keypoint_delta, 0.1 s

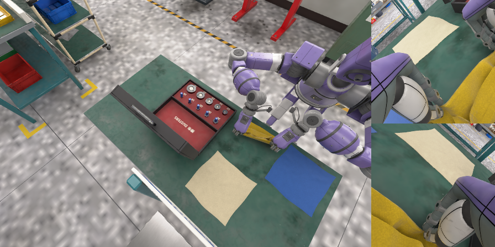R 291 897 391, 0 100 0, -52 0 -85, 0, tips 15 36 123, 22 44 123, 4 46 124, -12 47 122. L 435 858 308, -1 100 0, 82 0 57, 0, tips 15 -34 124, 21 -47 125, 4 -46 125, -13 -47 122. Base. Camera 919, -1 89 45, 100 1 0

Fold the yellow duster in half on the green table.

R501483501500500500500500500t501513496i498493497m501496498r500500500 L496487497501500499501500499t502482494i498510496m501504498r500499500 B500500500
